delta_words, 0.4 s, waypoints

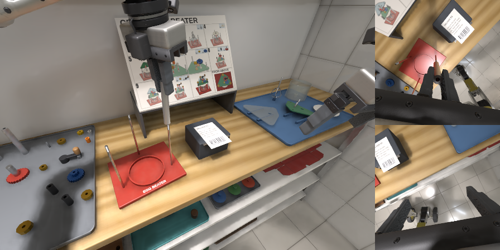R 293 190 255, -6 94 34, 98 0 19, 110. L -50 142 325, 10 99 14, 80 0 -59, 15. Base. Camera 418, 0 60 80, 100 0 0

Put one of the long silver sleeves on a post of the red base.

R right 0 L right 2 down 104 away 3 tipaway 0 close 14 B500500500
